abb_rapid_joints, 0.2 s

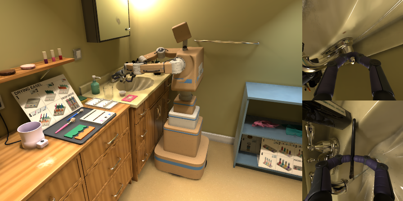R joints 97 -10 -122 46 -44 -15 -45, 670 -61 -8, 71 2 -70, -67 -27 -69, 3, tips 0 -10 130, 0 10 130. L joints 88 11 -95 57 -25 -25 -8, 719 79 53, 82 -26 -50, 46 82 34, 0, tips 0 6 145, 0 -4 145. Torso joints 380. Base. Camera -332 1688 640, 34 -85 -41, -93 -37 -1
T_ROB_R: MoveAbsJ [97.2,-9.6,-121.7,46.0,-44.5,-15.3,-44.6], vmax, fine, tool0;
T_ROB_R: g_MoveTo 3.3;
T_ROB_R: Set_thumb [0.0,-10.0,130.1];
T_ROB_R: Set_index [0.0,9.9,130.3];
T_ROB_L: MoveAbsJ [88.4,10.5,-95.3,56.9,-25.0,-25.5,-8.4], vmax, fine, tool0;
T_ROB_L: g_MoveTo 0.0;
T_ROB_L: Set_thumb [0.0,6.1,145.3];
T_ROB_L: Set_index [0.0,-3.7,145.0];
Set_torso [379.8];
Set_base [0.0,0.0,0.0];

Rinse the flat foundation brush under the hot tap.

T_ROB_R: MoveAbsJ [97.3,-9.7,-121.5,46.3,-44.7,-15.5,-44.3], vmax, fine, tool0;
T_ROB_R: g_MoveTo 0.0;
T_ROB_R: Set_thumb [0.0,-2.0,125.0];
T_ROB_R: Set_index [0.0,-3.1,121.3];
T_ROB_L: MoveAbsJ [88.5,10.5,-95.2,57.5,-25.0,-25.8,-8.3], vmax, fine, tool0;
T_ROB_L: Set_thumb [0.0,-19.9,128.3];
T_ROB_L: Set_index [0.0,29.7,120.3];
Set_base [0.1,-0.2,0.0];
